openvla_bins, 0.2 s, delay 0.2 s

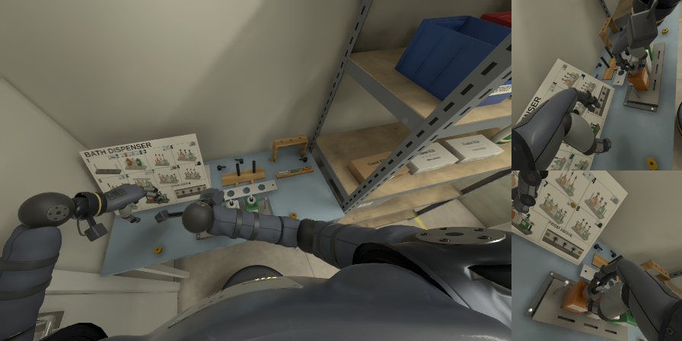R -161 139 627, 0 57 82, -8 -82 57, 25, tips 16 26 124, 24 68 126, 6 64 125, -10 43 56, -22 42 51. L -351 125 551, 0 57 82, -52 70 -49, 62, tips 15 -8 125, 24 -85 125, 6 -85 125, -10 -40 66, -21 -39 60. Base. Camera 738, 0 -57 -82

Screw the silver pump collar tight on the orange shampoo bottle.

128 128 128 128 84 64 95 128 127 128 128 129 128 128 132 128 128 128 129 128 127 129 128 128 128 128 128 128 163 128 128 128 128 128 128 128 128 128 128 128 128 128 128 128 128 128 128
